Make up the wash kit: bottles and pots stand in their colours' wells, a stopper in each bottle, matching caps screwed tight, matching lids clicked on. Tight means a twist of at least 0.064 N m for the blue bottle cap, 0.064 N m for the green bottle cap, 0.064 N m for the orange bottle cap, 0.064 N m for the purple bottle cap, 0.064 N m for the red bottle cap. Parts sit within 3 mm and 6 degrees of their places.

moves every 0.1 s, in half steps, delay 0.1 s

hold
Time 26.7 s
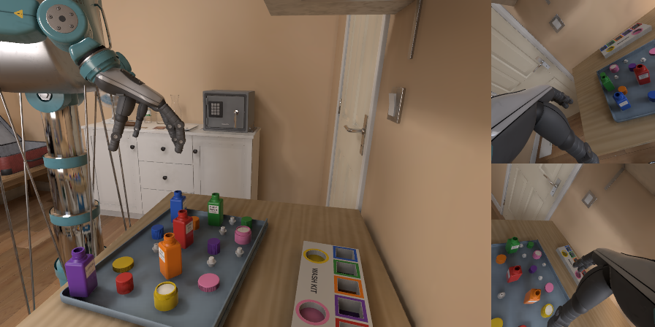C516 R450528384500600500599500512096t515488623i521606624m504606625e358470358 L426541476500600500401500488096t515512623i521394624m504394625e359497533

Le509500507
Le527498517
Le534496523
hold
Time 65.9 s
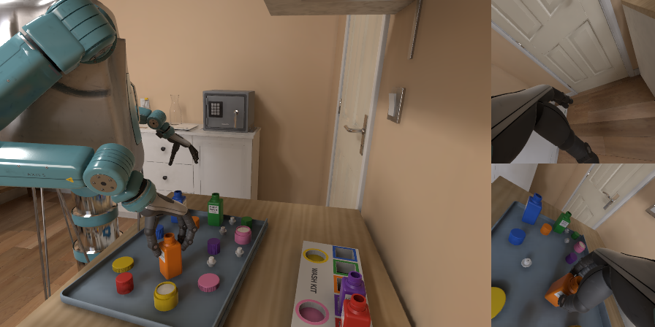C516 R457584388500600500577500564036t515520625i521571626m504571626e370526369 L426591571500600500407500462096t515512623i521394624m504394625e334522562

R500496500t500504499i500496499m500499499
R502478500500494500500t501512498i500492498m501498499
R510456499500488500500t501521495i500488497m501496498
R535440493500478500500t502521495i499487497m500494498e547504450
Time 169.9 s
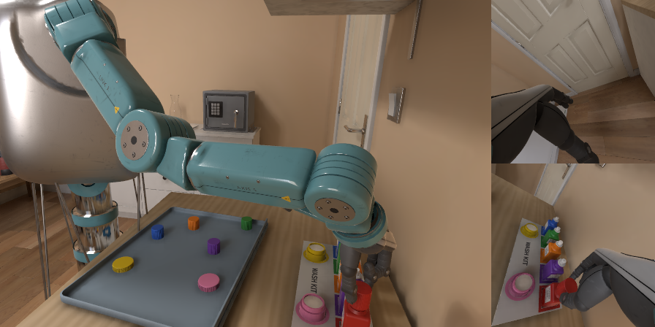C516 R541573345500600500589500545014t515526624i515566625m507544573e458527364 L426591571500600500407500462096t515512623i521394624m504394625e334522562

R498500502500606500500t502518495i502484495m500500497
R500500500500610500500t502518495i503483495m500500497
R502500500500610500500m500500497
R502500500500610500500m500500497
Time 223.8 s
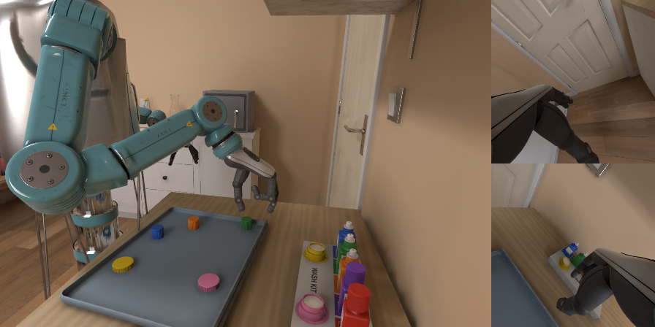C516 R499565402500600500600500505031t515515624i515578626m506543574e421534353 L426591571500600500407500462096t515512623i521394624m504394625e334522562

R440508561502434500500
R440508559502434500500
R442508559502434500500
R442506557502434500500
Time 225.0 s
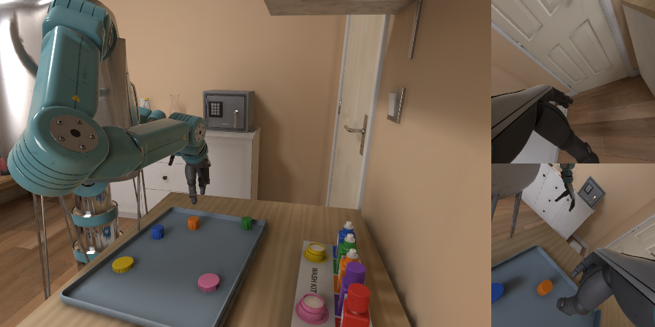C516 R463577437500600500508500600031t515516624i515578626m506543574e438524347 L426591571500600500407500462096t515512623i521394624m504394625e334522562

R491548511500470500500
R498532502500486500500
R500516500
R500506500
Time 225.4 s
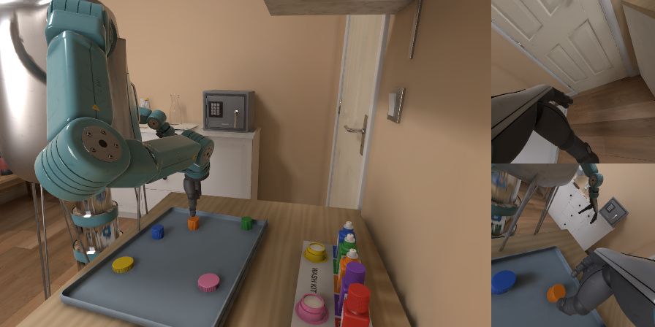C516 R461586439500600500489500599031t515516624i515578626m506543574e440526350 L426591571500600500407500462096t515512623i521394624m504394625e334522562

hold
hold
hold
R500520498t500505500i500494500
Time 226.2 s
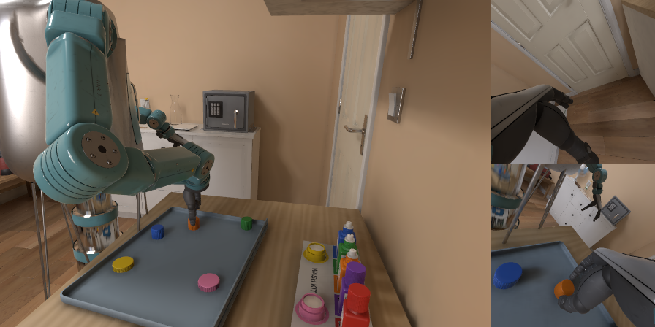C516 R461593439500600500489500599022t515520624i515571626m506543574e438529352 L426591571500600500407500462096t515512623i521394624m504394625e334522562

R500506500500500500500t500504500i500493499
Rt500504500i501493499
R500496500t499500500i500498500
R502480498500502500500t500507498i501492498m500500499
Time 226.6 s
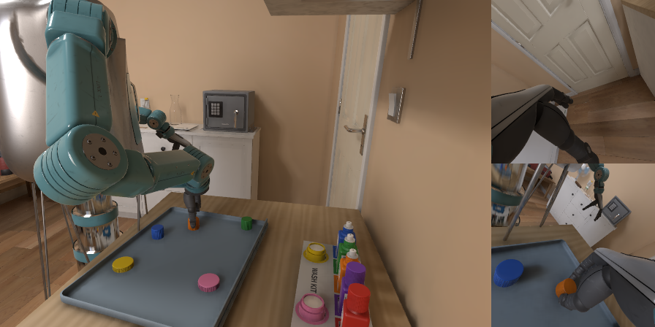C516 R461594439500600500489500599017t515523625i515566626m506543574e438529352 L426591571500600500407500462096t515512623i521394624m504394625e334522562

R509462493500506500500t501514497i502486496m500500497
R528448479500514500500t502519495i503482494
R550444463500520500500m500500497e509460467
R571450447500526500500t502519495i502482494m500500497
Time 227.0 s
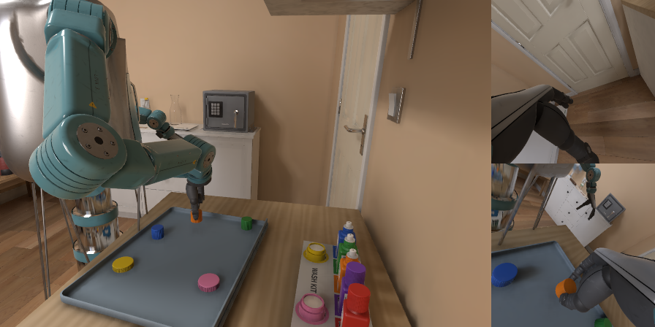C516 R467584435500600500498500600014t515524624i516564625m507543571e440523347 L426591571500600500407500462096t515512623i521394624m504394625e334522562

R587460434500532500500i502482494m500500497
R595468427500536500500m500500497
R595472427500536500500
R595472427500538500500m500500497
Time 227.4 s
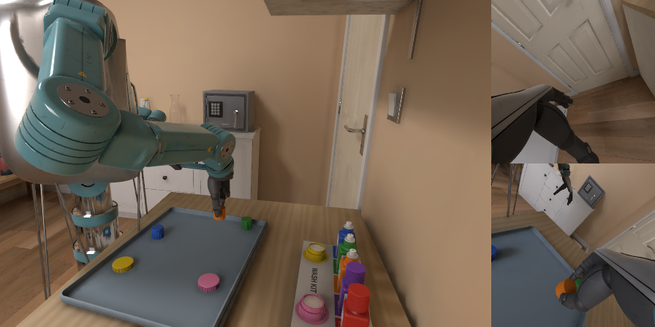C516 R486577420500600501522499597014t515524624i515564625m507544567e443510340 L426591571500600500407500462096t515512623i521394624m504394625e334522562

R595472427498538500500
R597474427498538500500m500500497
R597474427500540500500e508482497
R596472425500540500500e510490501
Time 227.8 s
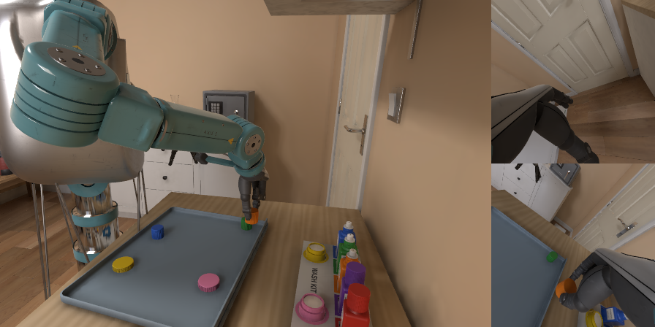C516 R507571405500600500549500587014t515524624i515564625m507544564e445503337 L426591571500600500407500462096t515512623i521394624m504394625e334522562

R595472427500538500500m500501499
R595472427498538498500
R595472427498536498500
R595474427498534500500
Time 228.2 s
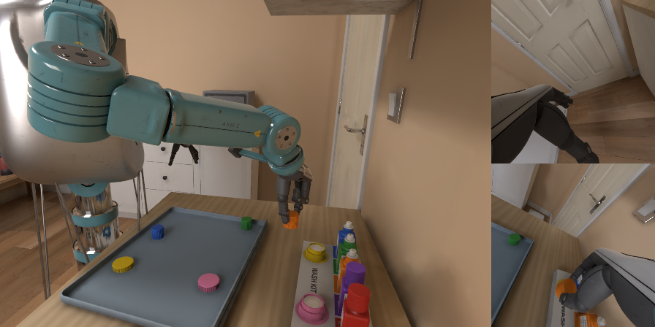C516 R527565389500600500571500570015t515524624i515564625m507545563e449503339 L426591571500600500407500462096t515512623i521394624m504394625e334522562

R593476429498532500500
R585482436498528498500
R571492447500524498500
R548510464498516500500
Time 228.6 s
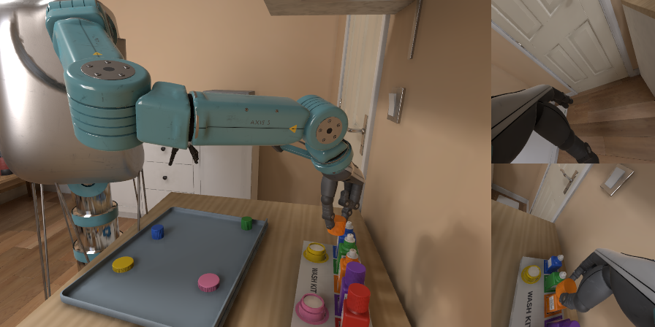C516 R545561375500600501584500554015t515524624i515564625m507545563e456507345 L426591571500600500407500462096t515512623i521394624m504394625e334522562

R526524482498510500500
R511524493
R502514498
R500506500
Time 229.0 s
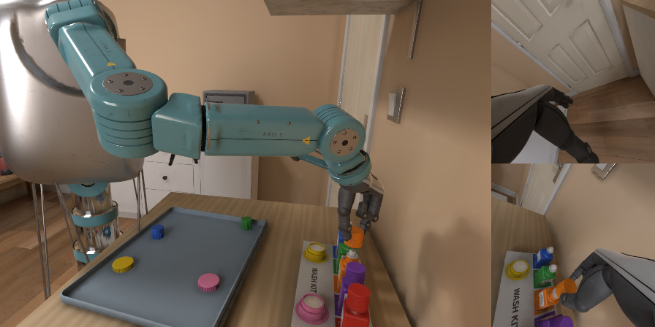C516 R548565373500600500587500550015t515524624i515564625m507545563e459510349 L426591571500600500407500462096t515512623i521394624m504394625e334522562

hold
hold
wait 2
R500506500
R502510500
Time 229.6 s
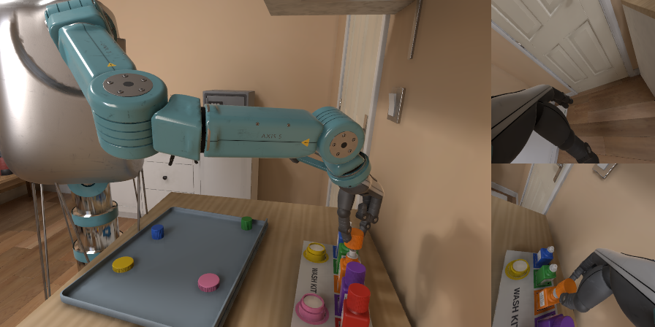C516 R548565373500600500587500550015t515524624i515564625m507545563e459510349 L426591571500600500407500462096t515512623i521394624m504394625e334522562

R502512500
R502510500
R500512500
R500512500
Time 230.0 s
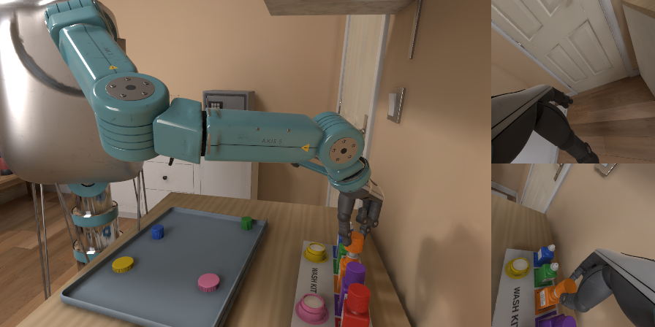C516 R549567373500600500587500550015t515524624i515564625m507545563e459511350 L426591571500600500407500462096t515512623i521394624m504394625e334522562

R500512500
R500510500t503518495m500501499
R500510500
R500512500
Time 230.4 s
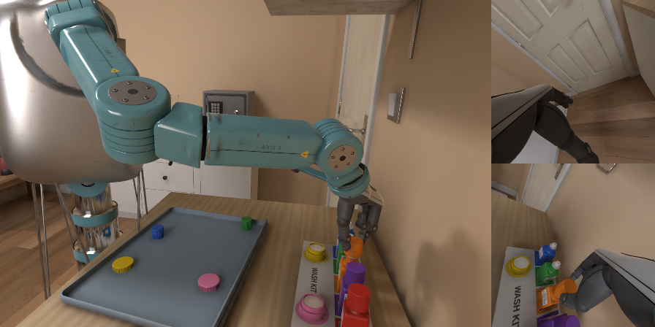C516 R549570373500600500587500550015t515525624i515564625m507545563e459512351 L426591571500600500407500462096t515512623i521394624m504394625e334522562

R500512500
R500510500
R500510500
R500510502
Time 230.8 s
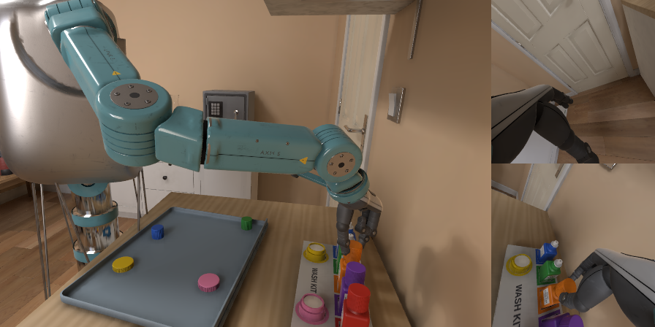C516 R549572373500600500587500550015t516525624i515564625m507546562e459513351 L426591571500600500407500462096t515512623i521394624m504394625e334522562

R500508500
hold
R500500500
hold
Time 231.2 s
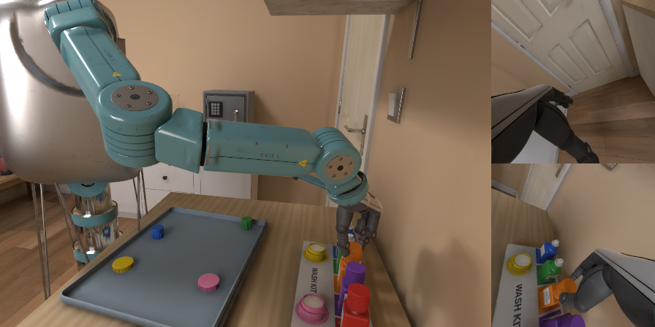C516 R549573373500600500587500550015t516525624i515564625m507546562e459513352 L426591571500600500407500462096t515512623i521394624m504394625e334522562

hold
hold
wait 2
R500502500500518500500
R500502500500542500500
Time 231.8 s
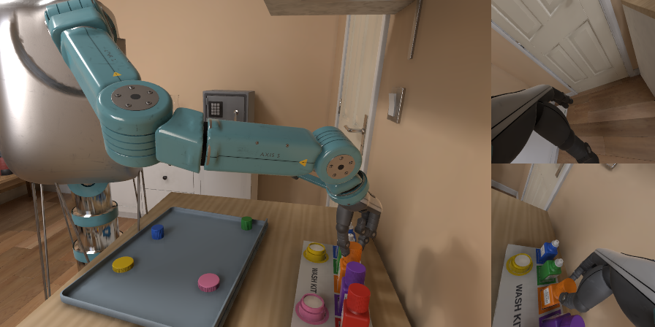C516 R549573373500600500587500549015t516525624i515564625m507546562e459513351 L426591571500600500407500462096t515512623i521394624m504394625e334522562

R498502500500564500500e476528502
R500502500500580500500e476554524
R500502498500594500500
R500502496500602500500
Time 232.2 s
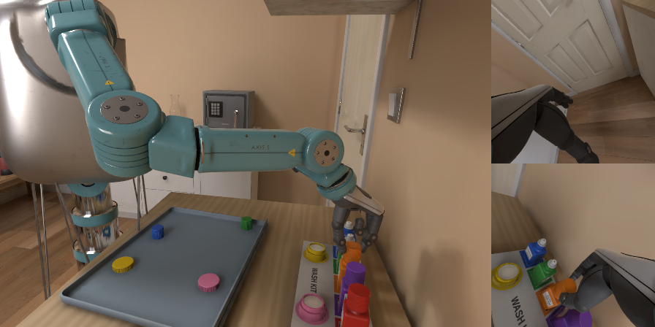C516 R549573373500600500600500502015t516525624i515564625m507546562e455521354 L426591571500600500407500462096t515512623i521394624m504394625e334522562

R498502496500606500500
R498502498500606500500
R498502500498606500500
R498502500498606502500
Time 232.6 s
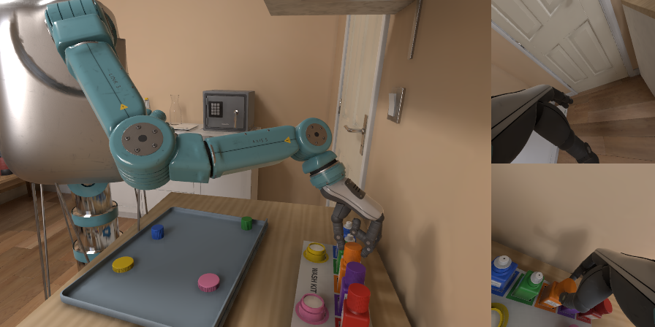C516 R549573372501600501574500432015t516525624i515564625m507546562e461529369 L426591571500600500407500462096t515512623i521394624m504394625e334522562

R498502502500604502500
R498502502500604502500
R496502502500594502500
R498502504500578502500
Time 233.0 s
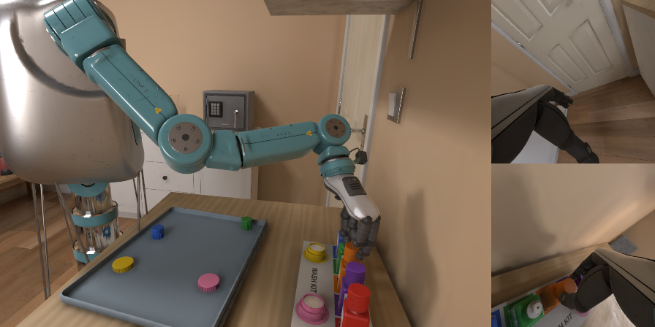C516 R548573372501600500507500400015t516525624i515564625m507546562e475524388 L426591571500600500407500462096t515512623i521394624m504394625e334522562

R498502504500550502500
R498500502500522502500
hold
hold
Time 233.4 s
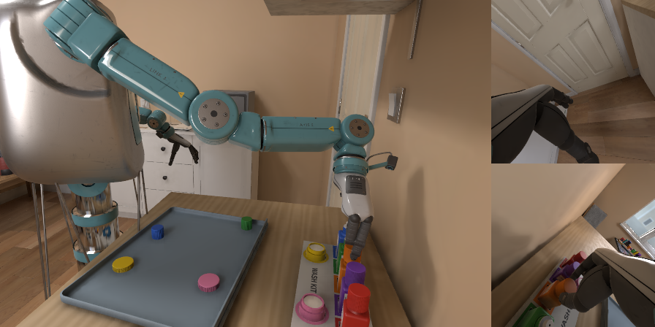C516 R548573372500600500477500403015t516525624i515564625m507546562e481517394 L426591571500600500407500462096t515512623i521394624m504394625e334522562

R500502502500496500500t501516496i503484495
R500502502500492500500t500507498i501493498
R500502500500484500500t500499500i500501500
R500502500500472500500t500499500
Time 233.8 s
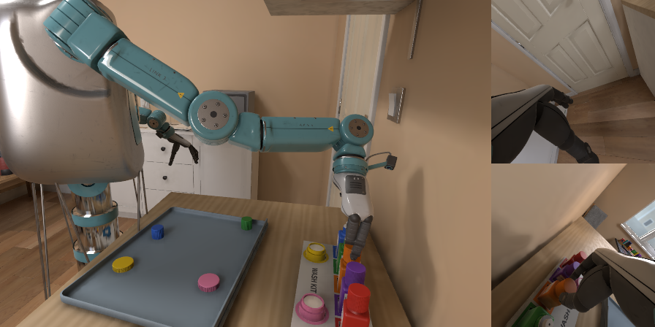C516 R548573372500600500481500402016t516524624i515564625m507546562e479519393 L426591571500600500407500462096t515512623i521394624m504394625e334522562

R500502500500444500500t500499500i500501500
R502500500500416500500t500498500i500502500e435552425
R500500502500402500500t500496500i500503500
R500500504502400500500t499495500i500508500m500499505
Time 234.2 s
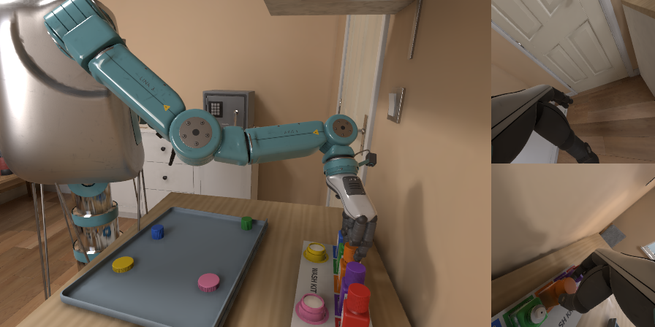C516 R548573372500600500527500404020t516522624i515567625m507546562e467528379 L426591571500600500407500462096t515512623i521394624m504394625e334522562

R502500502502400500500t499497500i500506500m500499506
R502500500502402498500t499500500m500500506
R500500500502402498500m499500506e456472415
R500498500502400500500m499499505
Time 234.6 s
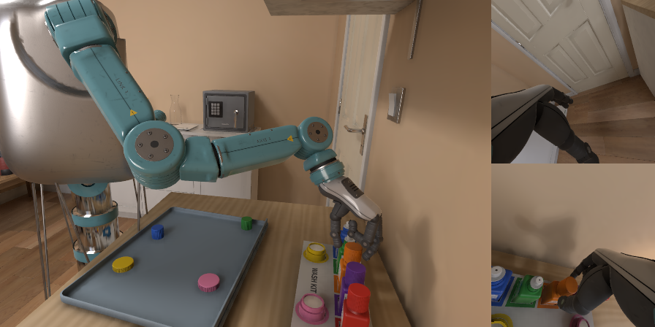C516 R548573373500600500584500446026t515519624i515574625m507545569e456527362 L426591571500600500407500462096t515512623i521394624m504394625e334522562

R502498498502400500500m500499504
R502498498502402498500m500500502
R502498496502410498500m500500502
R502498496502416500500m500500501
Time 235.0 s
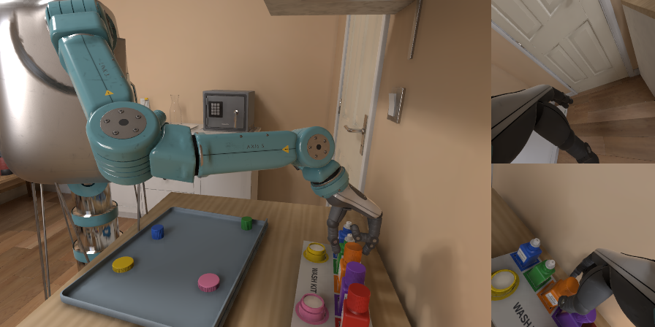C516 R548573373499600499599501515025t515519624i515574625m506544573e455518351 L426591571500600500407500462096t515512623i521394624m504394625e334522562

R504498496500418500500
R502498496500416500500
R502500498502418500500
R502500502502428498500
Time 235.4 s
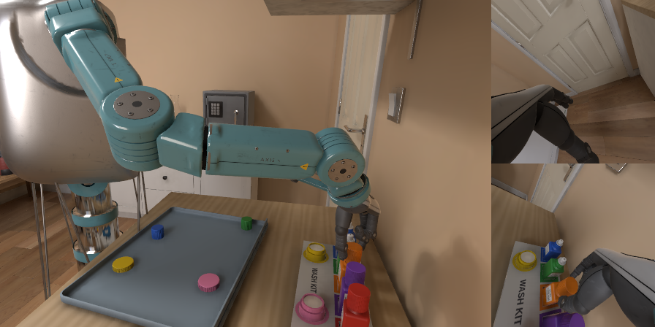C516 R548573372499600500573501569025t515519624i515574625m506543574e465514358 L426591571500600500407500462096t515512623i521394624m504394625e334522562

R500498504500444498500
R498498502498470500500
hold
hold
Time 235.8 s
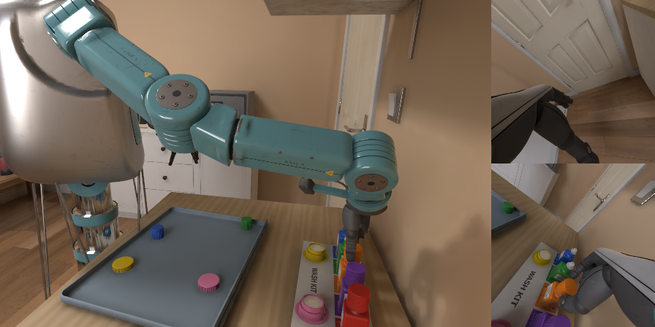C516 R548573373500600500547500588025t515519624i515574625m506543574e472511364 L426591571500600500407500462096t515512623i521394624m504394625e334522562

R500502498500504500500t500501501i500498500
R500500500500508500500t500507501i500492500
R500500500500516500500t500512500i500488500
R500500498500528500500t500512500i500489500
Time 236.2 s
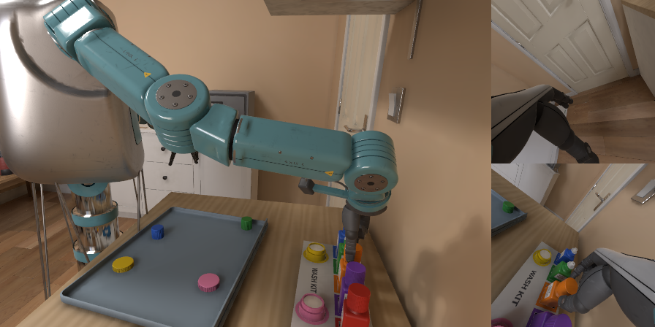C516 R548573373500600500550500586019t515523625i515570626m506543574e470512362 L426591571500600500407500462096t515512623i521394624m504394625e334522562

R500502496500554500500t501506499i501495499
R500502500500580500500t501511497i502488496m500500497
R498502504500592500500t502518494i503482493e433536467
R500502504500596498500m500500497e445556503
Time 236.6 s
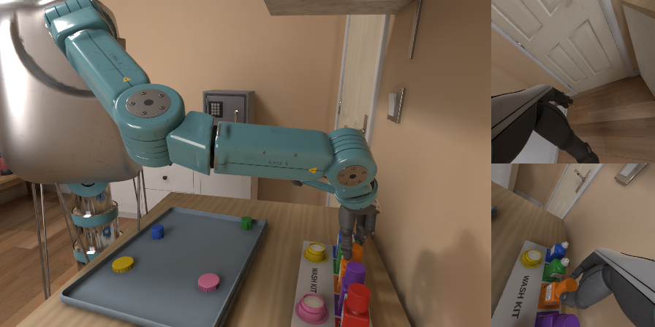C516 R548573373499600499583501556014t514526625i515566625m506544573e458517354 L426591571500600500407500462096t515512623i521394624m504394625e334522562

R502500500500598498500t503520494i503481494m500500497
R500500498500598498500m500500497e483548535
R500500498500600500500m500500497
R500500498500600500500
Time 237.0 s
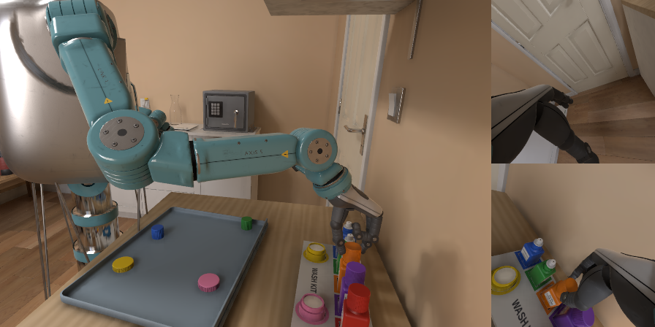C516 R548573373500600500599500490013t514527624i516566625m506544569e453528360 L426591571500600500407500462096t515512623i521394624m504394625e334522562

R502500500500600500500m500500497
R502502502500598500500
R500502502500598502500
R500500502500598502500m500500497
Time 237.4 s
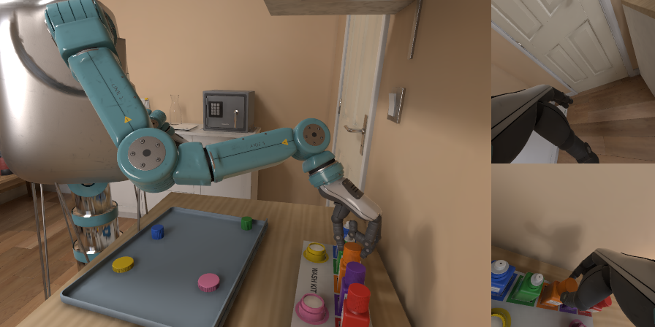C516 R548573373501600501568500427013t514527624i516566625m507544566e461533377 L426591571500600500407500462096t515512623i521394624m504394625e334522562

R500500502498600502500
R500500504498598502500
R500500504500586502500t504520494i502481494m500501499
R500500502500572502500
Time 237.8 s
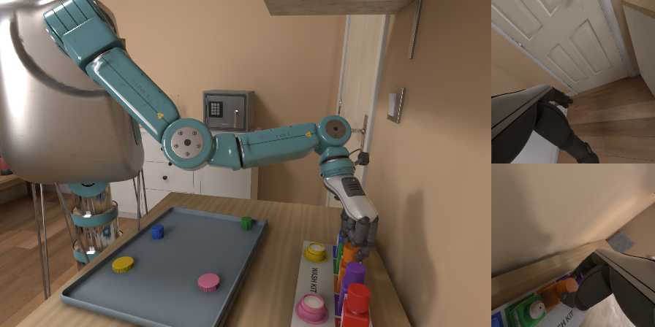C516 R548573373501600500504500400013t514527624i516566625m507544563e475524393 L426591571500600500407500462096t515512623i521394624m504394625e334522562

R500498502500544502500
hold
hold
hold
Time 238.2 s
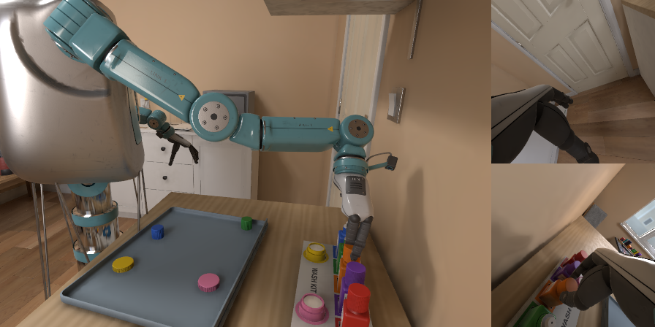C516 R548573373500600500477500403014t516527624i515566625m507545563e481517397 L426591571500600500407500462096t515512623i521394624m504394625e334522562

R500500500500498500500t502516496i502485496
R500500500500492500500t501506499i501494499
R500500500500484500500t500499500i500501500
R500500500500472500500t500499500
